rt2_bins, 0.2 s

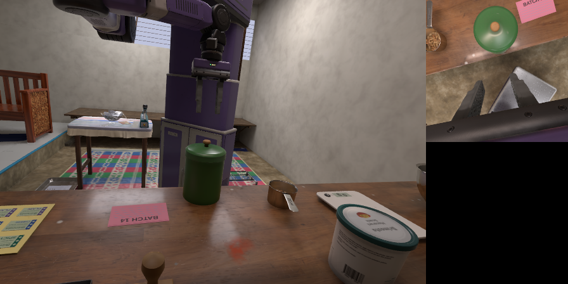R 308 429 231, 13 12 -99, 68 -73 0, 48. Camera 878 771 313, -85 -46 -26, -50 86 11

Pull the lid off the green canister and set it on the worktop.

0 144 136 123 135 121 156 144
